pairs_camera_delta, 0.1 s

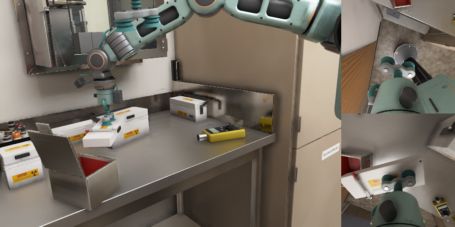R -191 27 850, 4 96 26, 4 -27 96, 0. L -46 -125 403, 7 91 40, 76 -31 57, 40. Camera 376, -5 -97 -26

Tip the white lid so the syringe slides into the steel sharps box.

R: position x=-10 y=-2 z=-7 rotation rx=-0.5 ry=+4.4 rz=+1.1 | L: position x=+1 y=+0 z=-1
